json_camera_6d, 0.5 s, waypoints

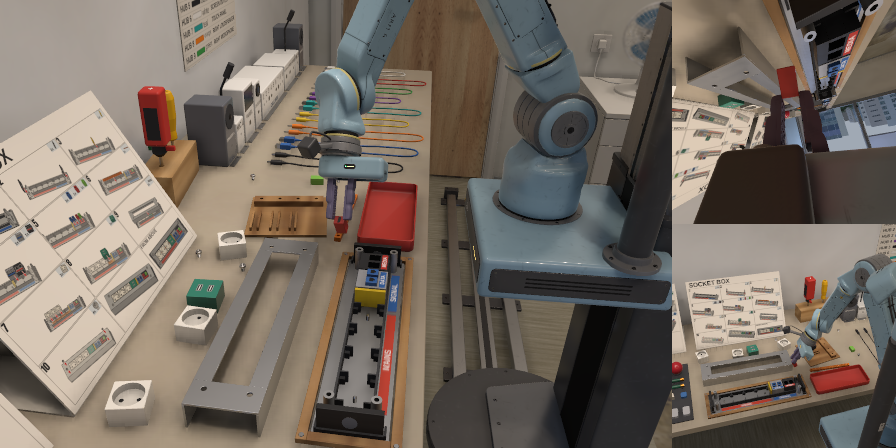R -2 -20 939, -9 99 -7, 95 6 -29, 16. Base. Camera 1405, 1 -87 -50
{"arm": {"position": [-0.002, -0.020, 0.939], "rotation": [0.287, 0.088, 0.954, 0.954, 0.062, -0.293], "gripper": 0.016}, "base": [0.000, 0.000, 0.000]}

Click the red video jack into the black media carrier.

{"arm": {"position": [0.050, 0.020, 0.901], "rotation": [0.195, 0.372, 0.907, 0.980, -0.035, -0.197], "gripper": 0.000}, "base": [0.000, 0.000, 0.000]}
